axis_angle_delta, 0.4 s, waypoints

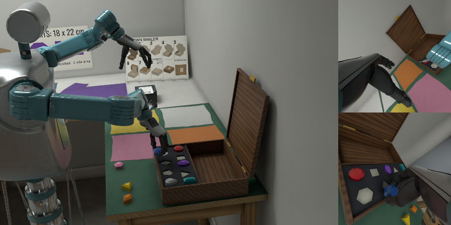R 494 -119 110, -1 0 -100, 43 -90 0, 34, tips 15 22 125, 21 71 125, 4 72 125. L 460 119 395, 0 0 -100, -97 24 0, 96, tips 15 12 123, 21 -106 124, 4 -106 125. Base. Camera 233 -1500 899, 20 89 -41, 97 -24 -5

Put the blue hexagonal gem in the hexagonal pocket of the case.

right position: 2.2 3.8 -0.7; rotation: -0.20 -0.50 -0.84 0.8; gripper: 1.9; thumb: 0.1 1.0 -0.2; index: 0.0 -0.7 -0.2; middle: 0.0 -0.3 -0.1
left position: 0.0 0.0 0.1
base: 0.0 0.0 0.0
